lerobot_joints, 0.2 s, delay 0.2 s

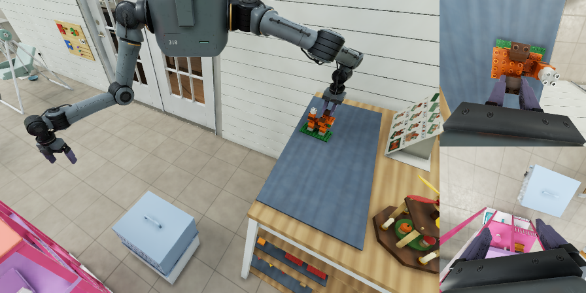R joints 16 15 41 74 1 -96 -44, 415 -602 947, 0 0 -100, 0 100 0, 94. L joints 81 47 121 90 66 -6 -82, 64 695 1001, 0 0 -100, -58 -82 0, 31. Torso joints 612. Base. Camera 1065 198 1698, -71 -6 -70, -6 100 -2
{"right_j1.pos": 16.1, "right_j2.pos": 14.7, "right_j3.pos": 41.3, "right_j4.pos": 74.0, "right_j5.pos": 0.6, "right_j6.pos": -95.7, "right_j7.pos": -44.0, "right_grip.pos": 100, "left_j1.pos": 80.6, "left_j2.pos": 46.7, "left_j3.pos": 120.5, "left_j4.pos": 89.9, "left_j5.pos": 66.4, "left_j6.pos": -6.2, "left_j7.pos": -82.3, "left_grip.pos": 32, "t1.pos": 611.6, "forward.pos": 0.0, "left.pos": 0.0, "turn_left.pos": 0.0}

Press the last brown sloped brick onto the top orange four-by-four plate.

{"right_j1.pos": 16.1, "right_j2.pos": 14.7, "right_j3.pos": 41.2, "right_j4.pos": 74.0, "right_j5.pos": 0.6, "right_j6.pos": -95.7, "right_j7.pos": -43.9, "right_grip.pos": 100, "left_j1.pos": 80.5, "left_j2.pos": 46.6, "left_j3.pos": 120.7, "left_j4.pos": 89.6, "left_j5.pos": 66.3, "left_j6.pos": -6.2, "left_j7.pos": -82.2, "left_grip.pos": 0, "t1.pos": 611.5, "forward.pos": 0.0, "left.pos": 0.0, "turn_left.pos": 0.0}
